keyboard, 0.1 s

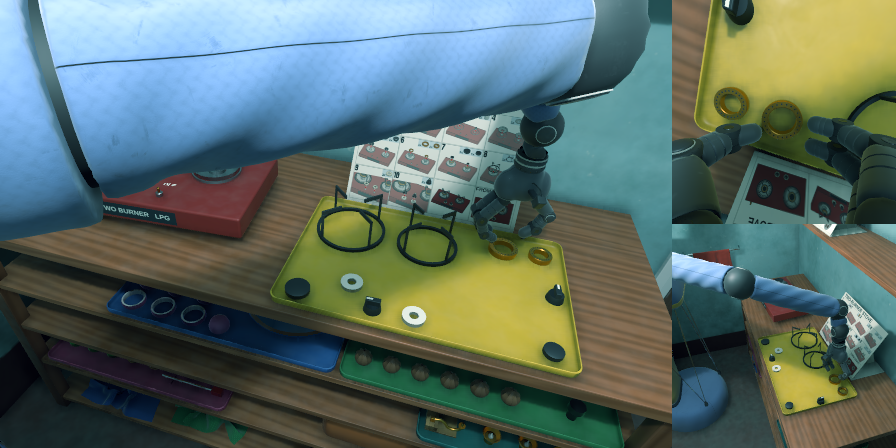R 410 625 785, 2 100 0, -100 2 -2, 53, tips 0 -39 163, 15 37 164, -15 37 164. Base. Camera 677, 3 61 79, 100 -5 0

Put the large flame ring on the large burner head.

> f1
